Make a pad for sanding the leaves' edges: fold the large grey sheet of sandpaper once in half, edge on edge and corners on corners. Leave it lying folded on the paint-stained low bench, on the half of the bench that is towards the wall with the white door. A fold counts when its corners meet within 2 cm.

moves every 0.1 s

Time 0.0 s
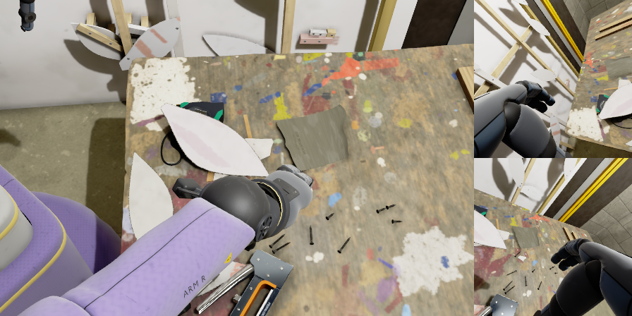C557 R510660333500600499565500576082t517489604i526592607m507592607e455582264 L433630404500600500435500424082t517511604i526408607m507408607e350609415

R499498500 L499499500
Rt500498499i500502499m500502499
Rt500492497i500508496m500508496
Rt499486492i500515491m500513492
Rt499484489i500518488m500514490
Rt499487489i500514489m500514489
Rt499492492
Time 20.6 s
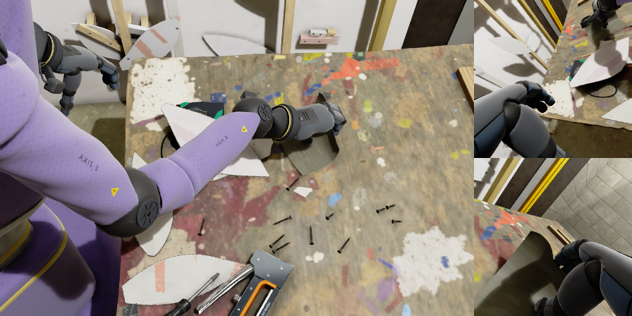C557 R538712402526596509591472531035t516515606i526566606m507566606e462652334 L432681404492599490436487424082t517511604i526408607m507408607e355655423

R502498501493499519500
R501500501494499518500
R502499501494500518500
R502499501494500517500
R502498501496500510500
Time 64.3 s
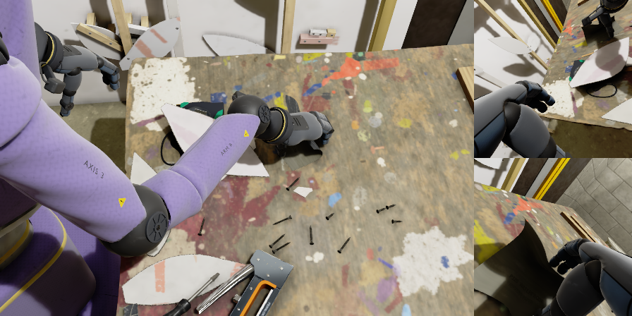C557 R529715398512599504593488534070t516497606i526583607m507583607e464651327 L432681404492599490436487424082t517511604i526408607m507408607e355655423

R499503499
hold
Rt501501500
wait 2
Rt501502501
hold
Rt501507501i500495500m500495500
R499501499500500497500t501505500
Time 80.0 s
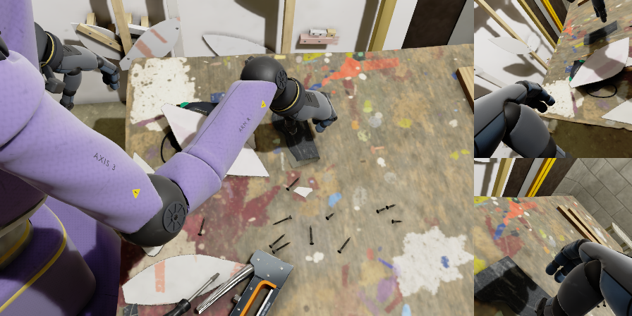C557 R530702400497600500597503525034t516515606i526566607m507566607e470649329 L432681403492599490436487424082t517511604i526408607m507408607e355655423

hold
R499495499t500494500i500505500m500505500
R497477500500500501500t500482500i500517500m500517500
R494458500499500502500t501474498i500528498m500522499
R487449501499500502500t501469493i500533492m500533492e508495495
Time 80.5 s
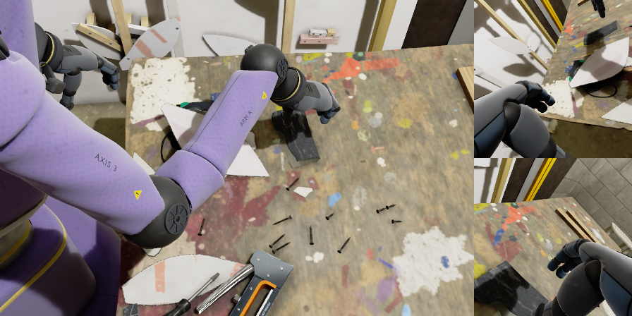C557 R529694400495600499597505525062t516501606i526579607m507579607e471648328 L432681403492599490436487424082t517511604i526408607m507408607e355655423

R481452500499500502500t499471488i500533485m500533485
R485470500t499478487i500523487m500523487
R493489500t500486489i500513491m500513491
hold
hold
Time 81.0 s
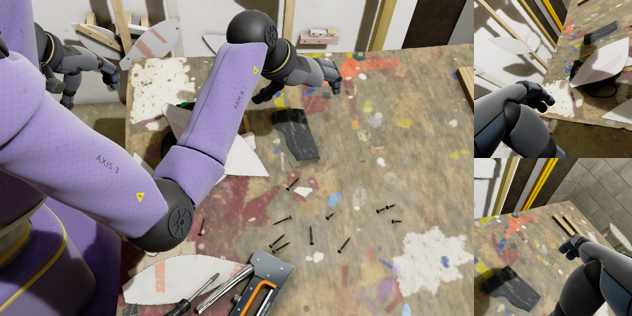C557 R523681401493600498597507525082t517469591i526612592m507612592e472647327 L432681404492599490436487424082t517511604i526408607m507408607e355655423

hold
hold
hold
R500498501
hold
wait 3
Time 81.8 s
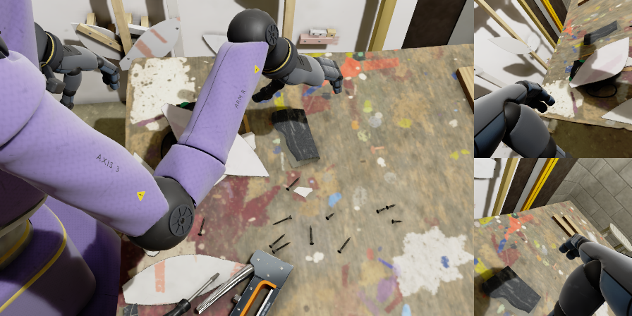C557 R523681401493600498596507525082t517469590i526613592m507613592e473647327 L432681404492599490436487424082t517511604i526408607m507408607e355655423

hold
hold
hold
hold
hold
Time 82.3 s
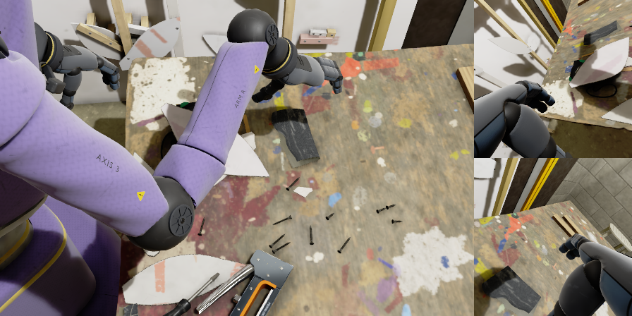C557 R523681401493600498596507525082t517469590i526613592m507613592e473647327 L432681404492599490436487424082t517511604i526408607m507408607e355655423

done
